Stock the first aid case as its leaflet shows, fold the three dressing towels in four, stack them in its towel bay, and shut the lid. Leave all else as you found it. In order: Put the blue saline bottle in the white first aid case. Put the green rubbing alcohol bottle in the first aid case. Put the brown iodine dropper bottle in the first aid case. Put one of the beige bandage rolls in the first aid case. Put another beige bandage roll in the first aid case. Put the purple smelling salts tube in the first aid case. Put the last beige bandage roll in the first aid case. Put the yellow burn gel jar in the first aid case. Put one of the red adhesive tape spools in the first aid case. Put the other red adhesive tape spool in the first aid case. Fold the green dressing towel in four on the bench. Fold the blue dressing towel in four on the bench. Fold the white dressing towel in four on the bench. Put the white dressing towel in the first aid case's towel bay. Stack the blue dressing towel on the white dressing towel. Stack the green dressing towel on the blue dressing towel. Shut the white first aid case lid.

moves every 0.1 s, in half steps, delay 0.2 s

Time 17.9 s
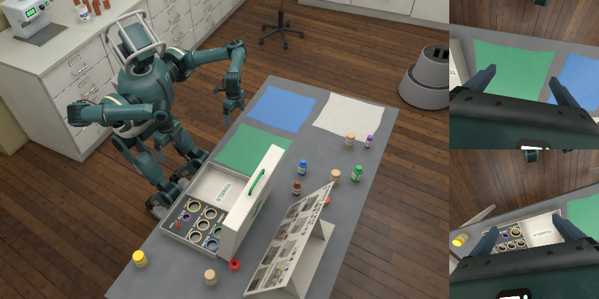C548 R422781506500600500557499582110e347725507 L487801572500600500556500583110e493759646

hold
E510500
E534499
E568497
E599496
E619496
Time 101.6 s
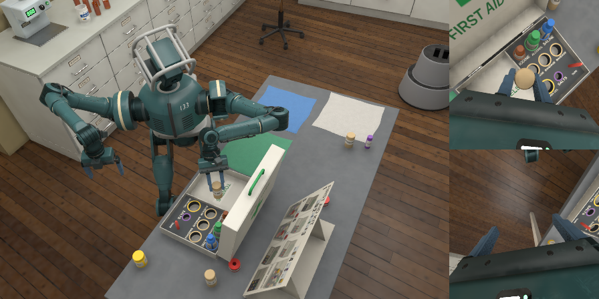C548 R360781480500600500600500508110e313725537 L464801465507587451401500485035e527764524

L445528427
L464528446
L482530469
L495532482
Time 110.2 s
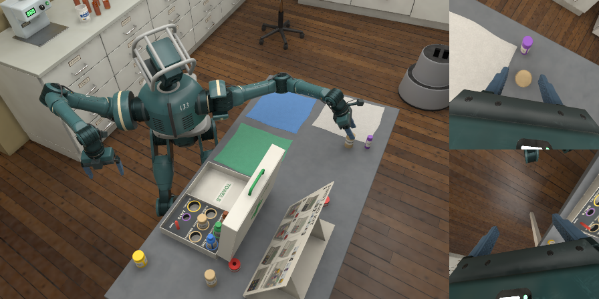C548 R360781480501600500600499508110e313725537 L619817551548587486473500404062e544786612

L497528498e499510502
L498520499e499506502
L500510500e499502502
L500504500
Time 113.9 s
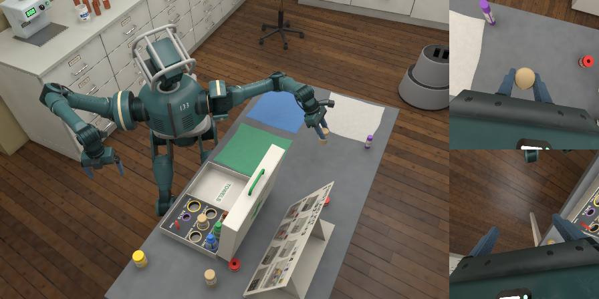C548 R360781480501600500600499508110e313725537 L582803538542586473446500416035e540788618

L404492460501526503500e513496480
L404492460501526503500e516492472
L401492458499526502500e517486466
L401494458500526500500e521488459
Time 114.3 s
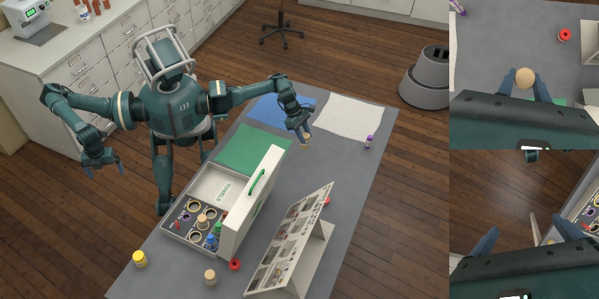C548 R360781480501600500600499508110e313725537 L558800529536587465429501429035e543788613

L404494457500526500500
L406494458499526502500
L404494457501528503500
L404494457502528501500
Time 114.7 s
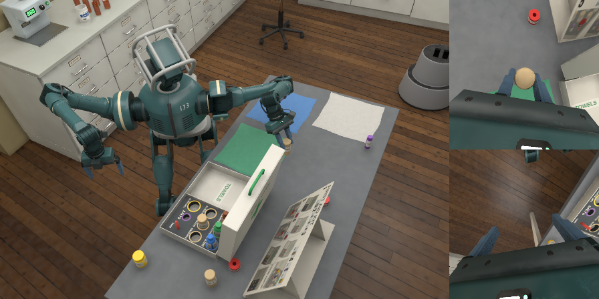C548 R360781480501600500600499508110e313725537 L536799519528586458417500444035e548784602

L405496456500526500500
L407496452499526502500
L406496449499524502500
L409498449500518500500
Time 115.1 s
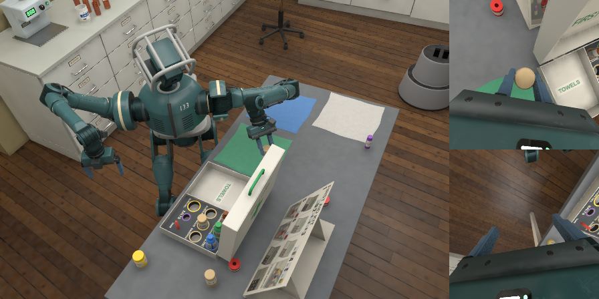C548 R360781480500600500600500508110e313725537 L515797510519587454407501463035e551776584

L413500447500514500500e486462391
L415502443499514502500
L418502438497514501500
L420506436500514500500
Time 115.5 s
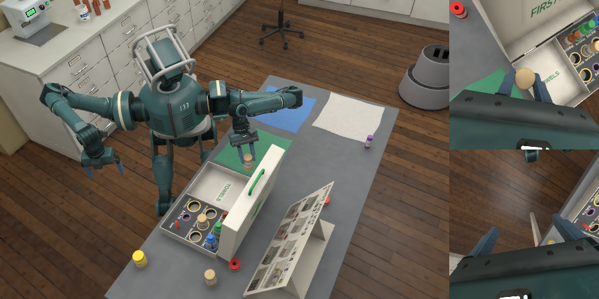C548 R360781480500600500600500508110e313725537 L495797498513587452403501475035e549768559

L422510433500512500500
L426512431499508502500
L429518429e446488420
L435522427
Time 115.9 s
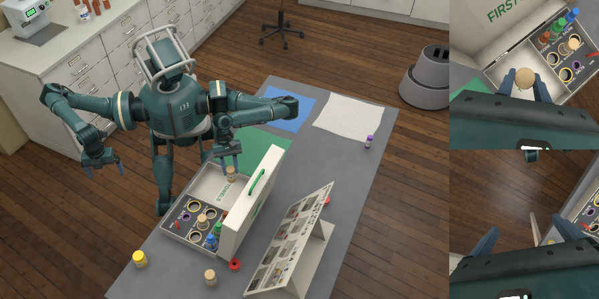C548 R360781480500600500600500508110e313725537 L477799483508587451401501485035e538765537

L439524425
L447530428
L464532446
L480532468
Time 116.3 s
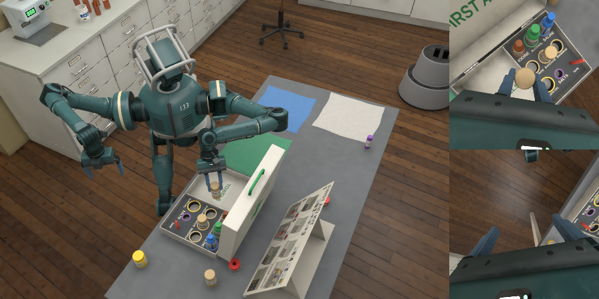C548 R360781480500600500600500508110e313725537 L464804469508587451401500485035e528764525

L495532482
L501532491
L503528495
L502520497
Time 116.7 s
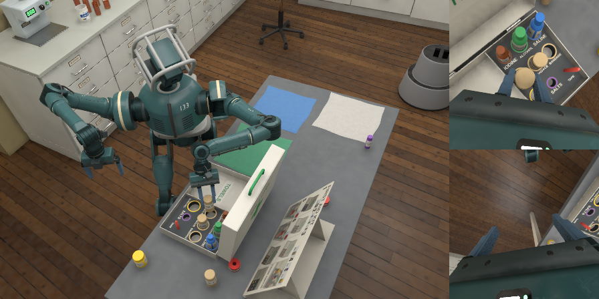C548 R360781480501600500600499508110e313725537 L458812460507587451401500485035e522768519

L501512498
hold
hold
hold
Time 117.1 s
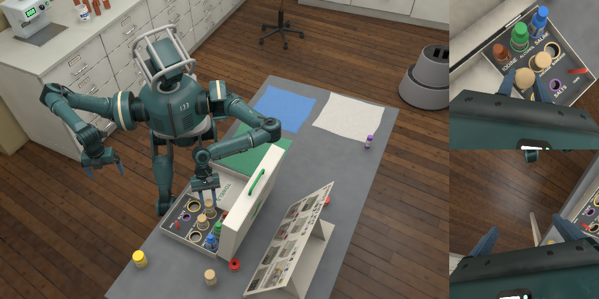C548 R360781480501600500600499508110e313725537 L459816460507587451401500485035e523770519

L500502500
L499504502
L501508503
L500512500
L500514500
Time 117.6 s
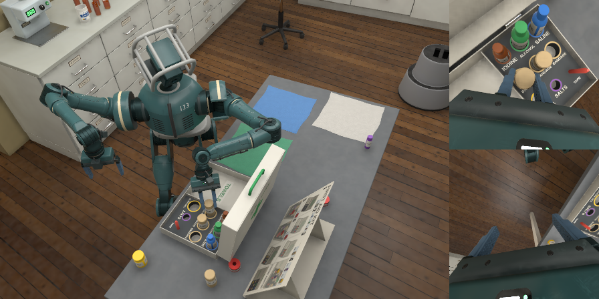C548 R360781480501600500600499508110e313725537 L459817460507587451401500485035e523770519

L500512500
L500514500
L500514500
L500514500
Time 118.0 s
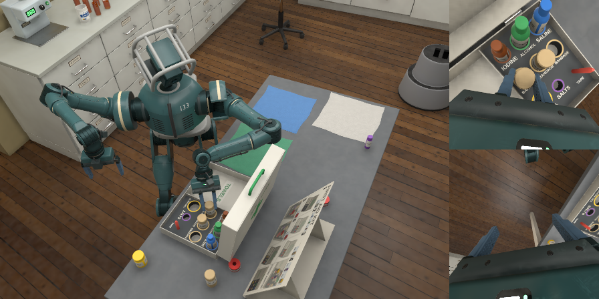C548 R360781480501600500600499508110e313725537 L459819460507587451401500485035e523771519

L500512500
L500510500
L500506500
L500504500
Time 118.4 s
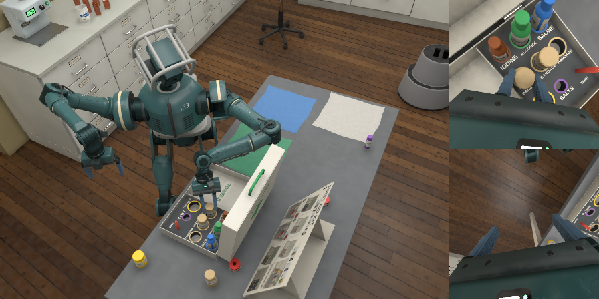C548 R360781480501600500600499508110e313725537 L459822460507587451401500485035e523773518

hold
hold
L500502500500502500512
hold
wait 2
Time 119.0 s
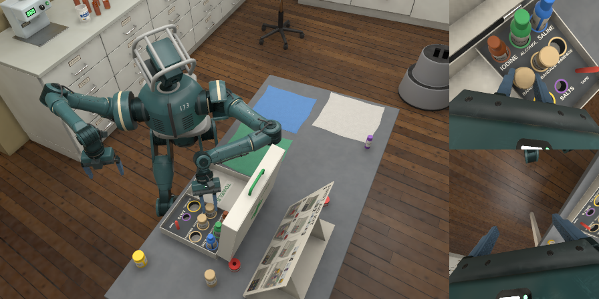C548 R360781480501600500600499508110e313725537 L459823460507587450401500486046e523773519

hold
L499484502
L500466504e499476502
L501448510
L506440516
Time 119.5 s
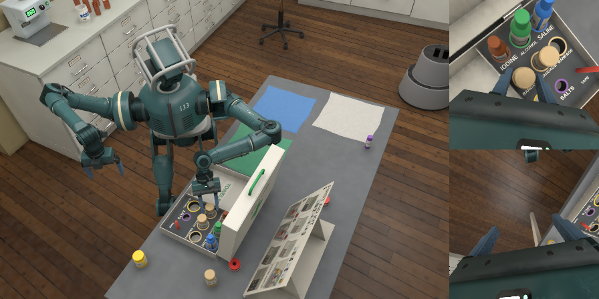C548 R360781480501600500600499508110e313725537 L459822460507587450401500486047e523773519

L522440533
L538448553
L551458566
L558470573
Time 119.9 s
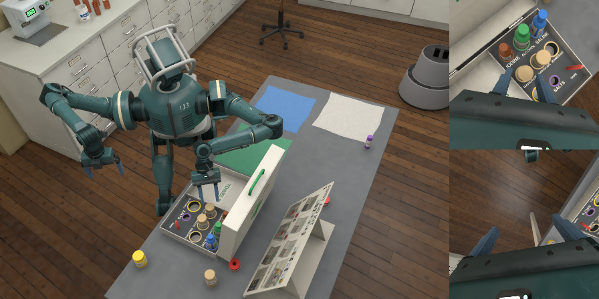C548 R360781480501600500600499508110e313725537 L462808466507587450401500486047e528766524

L562478573
L568482572501498498500
L573486568501494498500
L577488566500490500500
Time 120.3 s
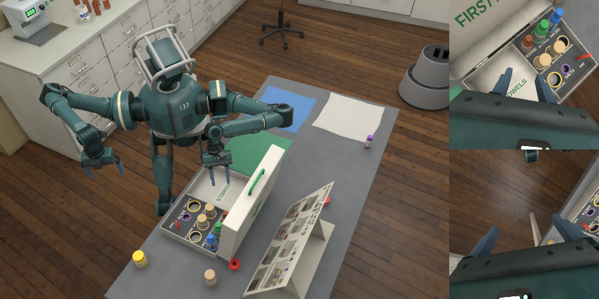C548 R360781480501600500600499508110e313725537 L473802480507586450401500486047e538765536

L579492562502486501500
L584496561503484499500
L588498556501486498500
L588500552501486498500
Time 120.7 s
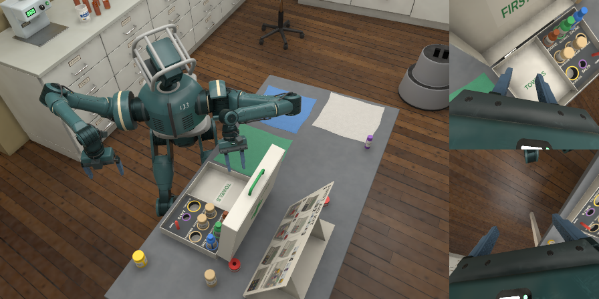C548 R360781480501600500600499508110e313725537 L492799496511586451402500478047e550770562

L592500549500482500500
L591502544502478501500
L593504541503476499500e490532586
Re505496503 L595506537501474498500e487534575
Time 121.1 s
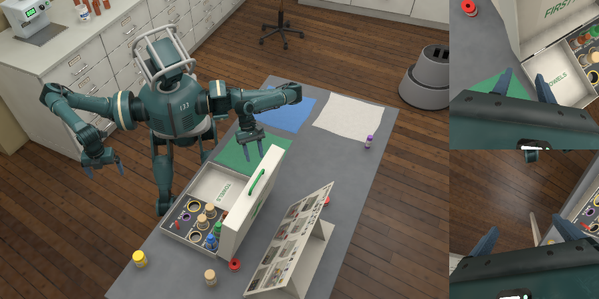C548 R360781480501600500600499508110e313725537 L509798506516586452405500468047e552776582

L598504537500474500500e483532570
L598504537500476500500e481526564
L594506534501476498500
L595506533501476498500
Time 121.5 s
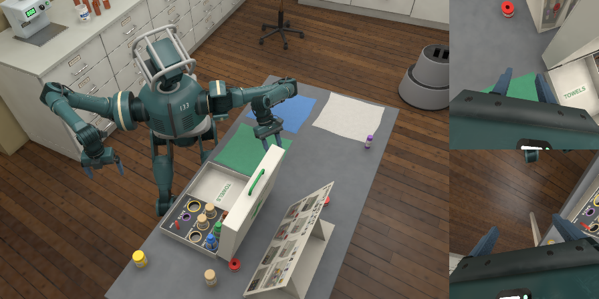C548 R360781480501600500600499508110e313725538 L533799516525587457414499449047e548784603

L597506534500476500500
L597506534500474500500e485510531
L598508532500474500500e489512521
L598508529499476497500e491506518
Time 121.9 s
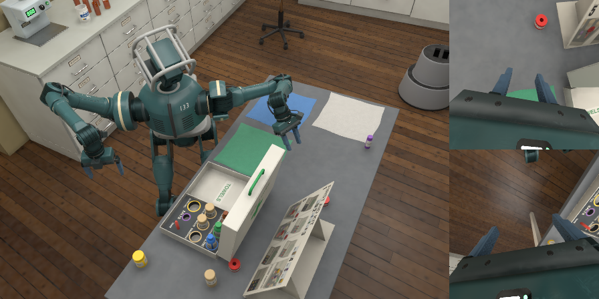C548 R360781480501600500600499508110e313725538 L554801524532587463425499434047e544786612

L596508528501480498500e494502513
L597508527500482500500e498502503
L598510525498482499500
L595512523498482499500
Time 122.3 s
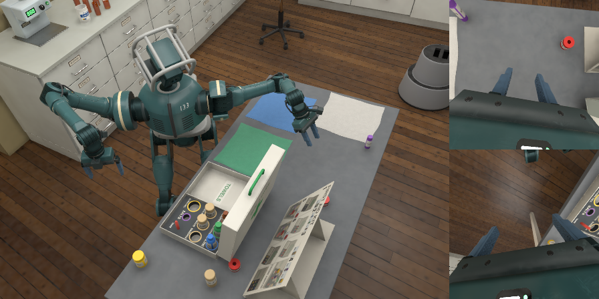C548 R360781480501600500600499508110e313724538 L576803530538587469437500422047e542787614

L596510521501482498500
L599510521501482498500e511494479
L597510522500482500500e513498473
L596512521498482499500
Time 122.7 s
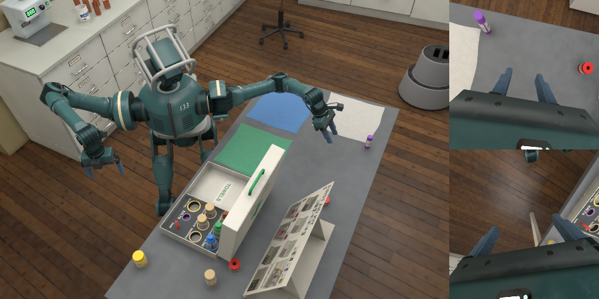C548 R360781480501600500600499508110e313725538 L595805535542587474447500415047e543786613

L597510519499482497500
L595510518501482498500
L593510517498482499500
L589510517498484499500
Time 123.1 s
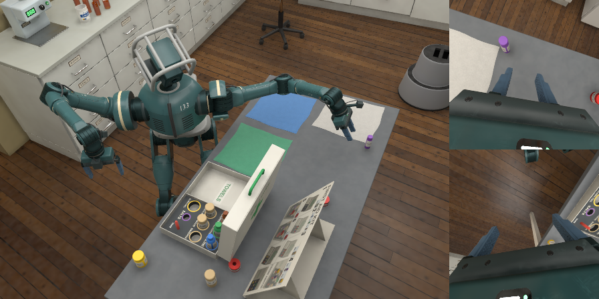C548 R360781480501600500600499508110e313724538 L619808541545587481461500408047e547783604

L572508513501488498500
L552504507501490498500
L527500503
L508500498
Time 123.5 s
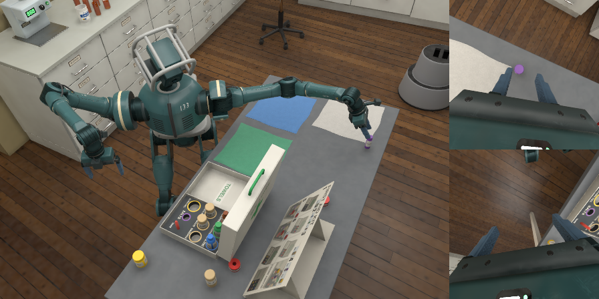C548 R360781480501600500600499508110e313724538 L637810546547587486471500404047e550779593

hold
hold
hold
hold
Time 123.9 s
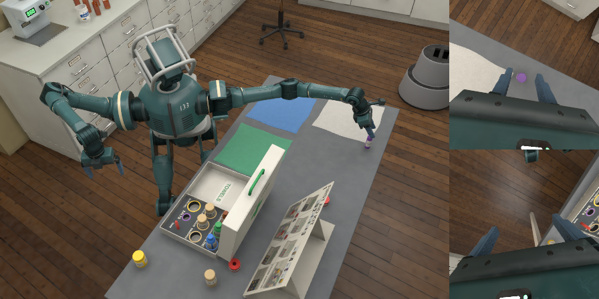C548 R360781480501600500600499508110e313724538 L639811546548587487473500404047e551779592

L500508500
L500516500
L500526500
L500534500
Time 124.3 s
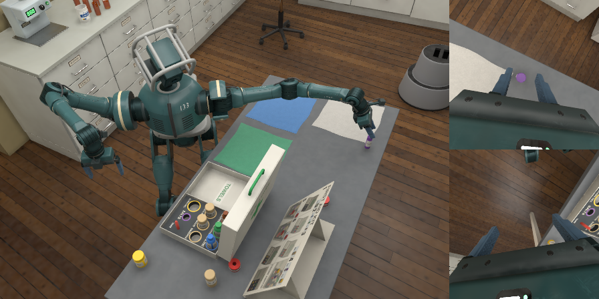C548 R360781480501600500600499508110e313724538 L639812546548587487473501404047e550779592

L500536500e496508507
L499536502e498510506
L500528500
L500522500
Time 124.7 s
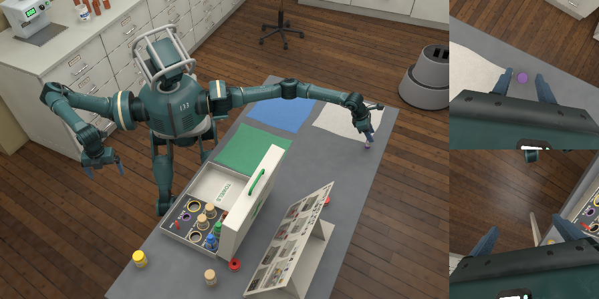C548 R360781480501600500600499508110e313724538 L639818546548587487473501404047e550780594

hold
hold
L500500500
hold
